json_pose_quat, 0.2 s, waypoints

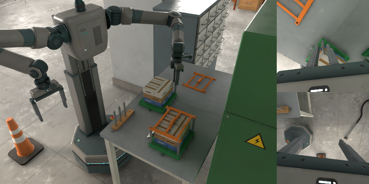R 382 -465 283, 0 0 -100, 0 -100 0, 128. L 564 332 136, 0 0 -100, 83 -55 0, 28. Base. Camera 1342 -755 1070, -58 54 -61, 71 71 -4
{"right": {"position": [0.382, -0.465, 0.283], "rotation": [0.001, -1.000, 0.000, 0.001], "gripper": 0.128}, "left": {"position": [0.564, 0.332, 0.136], "rotation": [0.000, 0.881, 0.474, -0.001], "gripper": 0.028}, "base": [0.000, 0.000, 0.000]}

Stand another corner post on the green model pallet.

{"left": {"position": [0.563, 0.327, 0.170], "rotation": [0.000, 0.885, 0.466, -0.001]}}
